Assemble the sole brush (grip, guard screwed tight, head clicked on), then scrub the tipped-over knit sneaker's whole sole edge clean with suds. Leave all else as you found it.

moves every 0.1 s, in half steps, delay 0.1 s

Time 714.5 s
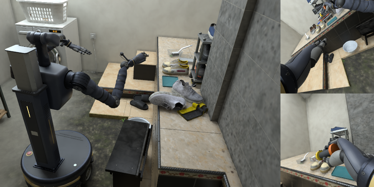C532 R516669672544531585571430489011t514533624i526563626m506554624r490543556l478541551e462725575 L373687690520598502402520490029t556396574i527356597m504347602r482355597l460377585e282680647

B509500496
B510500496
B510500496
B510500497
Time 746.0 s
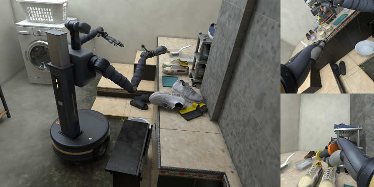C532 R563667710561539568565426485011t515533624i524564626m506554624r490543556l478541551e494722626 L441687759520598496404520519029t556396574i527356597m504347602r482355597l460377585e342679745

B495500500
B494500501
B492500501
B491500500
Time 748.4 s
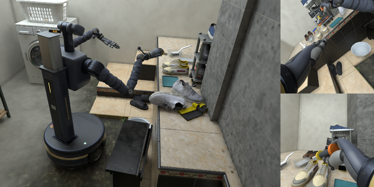C532 R555667695561539568565426485011t515533624i524564626m506554624r490543556l478541551e486722612 L432687744519598496404520519029t556396574i527356597m504347602r482355597l460377585e333679730

B493500500
B492500500
B491500500
B490500500
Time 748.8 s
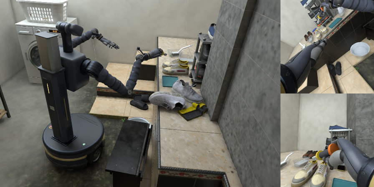C532 R553667692561540568565426485011t515533624i524564626m506554624r490543556l478541551e484722609 L431687741519598496404520519029t556396574i527356597m504347602r482355597l460377585e332679727

B490500500
B490500500
B490500500
B490500500
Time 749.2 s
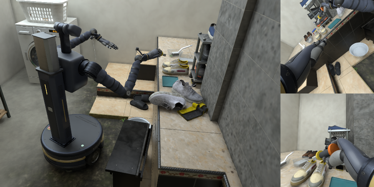C532 R551667689561539568565426485011t515533624i524564626m506554624r490543556l478541551e482722605 L428687737520598496404520519029t556396574i527356597m504347602r482355597l460377585e329679724

B490500500
B491500500
B492500500
Rt508532485 B493500500
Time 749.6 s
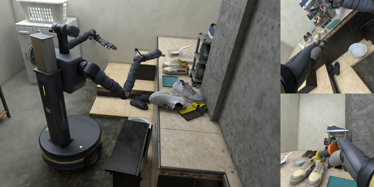C532 R549667685561539568565425485011t515533624i524564626m506554624r490543556l478541551e480722601 L426687734520598496404520519029t556396574i527356597m504347602r482355597l460377585e327679720

B494500500
B495500500
B496500500
hold
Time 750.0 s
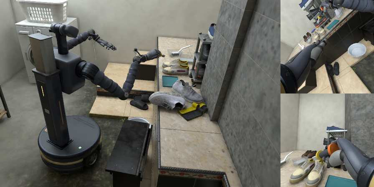C532 R547667683561539568565426485011t516532624i524564626m506554624r490543556l478541551e479722599 L425687731520598496404520519029t556396574i527356597m504347602r482355597l460377585e326679718

hold
B499500500
B497500500
B496500500
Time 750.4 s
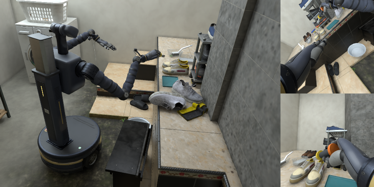C532 R547667682561540568565426485011t516532624i524564626m506554624r490543556l478541551e478722598 L425687731519598496404520519029t556396574i527356597m504347602r482355597l460377585e325679717

B495500500
B494500500
B493500500
B492500500
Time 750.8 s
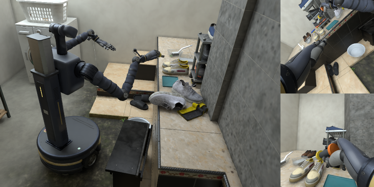C532 R546667680561539568565426485011t516532624i524564626m506554624r490543556l478541551e477722597 L424687729519598496404520519029t556396574i527356597m504347602r482355597l460377585e324679715

B491500501
Rt506532486i495470486 B490500501
B490500500
B490500500
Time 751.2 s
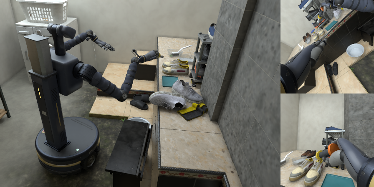C532 R544667677561539569565426485011t516532624i525564626m506554624r490543556l478541551e475722593 L421687726520598496404520519029t556396574i527356597m504347602r482355597l460377585e322679712

B489500500
B489500500
B490500500
B491500500
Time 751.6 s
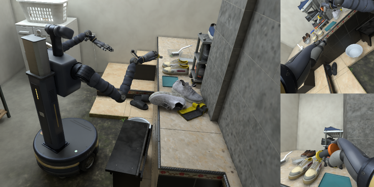C532 R541667673561539569565425485011t515532624i525564626m506554624r490543556l478541551e473722589 L419687721520598496404520519029t556396574i527356597m504347602r482355597l460377585e320679708

B492500500
B493500500
B494500500
B495500500
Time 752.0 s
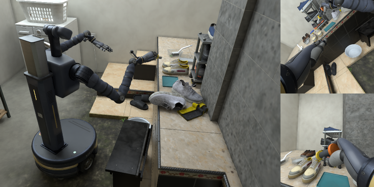C532 R540667670561539569565426485011t515532624i525564626m506554624r490543556l478541551e471722586 L417687719520598496404520519029t556396574i527356597m504347602r482355597l460377585e318679705

B496500500
hold
B499500500
B499500500
